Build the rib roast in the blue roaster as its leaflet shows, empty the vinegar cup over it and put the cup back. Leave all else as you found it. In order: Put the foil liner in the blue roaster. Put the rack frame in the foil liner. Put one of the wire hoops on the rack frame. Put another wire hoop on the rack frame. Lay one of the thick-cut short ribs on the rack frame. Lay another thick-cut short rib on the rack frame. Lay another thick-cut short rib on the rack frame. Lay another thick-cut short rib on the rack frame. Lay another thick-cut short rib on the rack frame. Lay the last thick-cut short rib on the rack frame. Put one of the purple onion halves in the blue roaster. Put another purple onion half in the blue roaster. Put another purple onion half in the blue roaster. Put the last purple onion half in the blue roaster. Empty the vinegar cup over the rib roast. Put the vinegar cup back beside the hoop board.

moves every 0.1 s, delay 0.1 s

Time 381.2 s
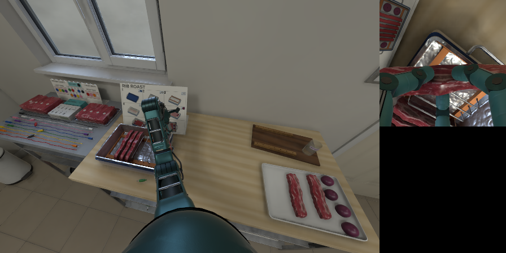C547 R465642374500600500492500400029t500478653i519511653m479512653e481621305 E500547

hold
Rt500509497i491495496m513492494
Rm513492494
Rm514492494
Rt500506497m514491493
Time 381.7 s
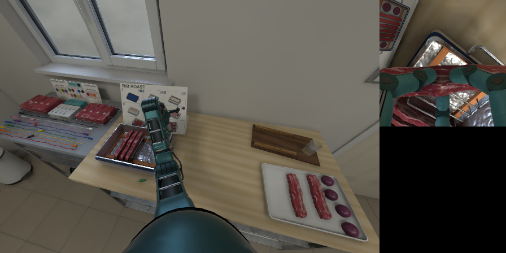C547 R465642374501600500492500400023t500482651i516509650m479512652e481622304 E500547

Rm514491493
Rt500505498i494497498m514491493
R499498500
R497490499500502501500
R494483497500505502500i493498497m514491493
R486486493500510504500i493498497m514490493
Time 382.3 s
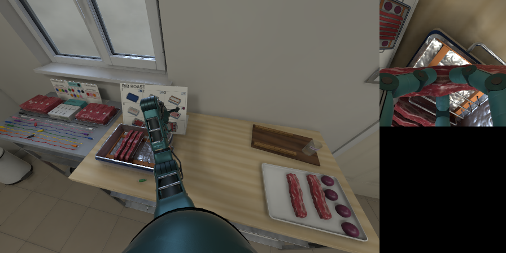C547 R464640374500600500490500400023t500482651i516509651m479512652e480621305 E500547

R478494490499515505500i493498497m514490493
R473499488499518507500t499507497i491497496m516489491
R471500486499520507500t499508496i489496495m518488490
R470501485499521507500t499510495i488495494m520487489
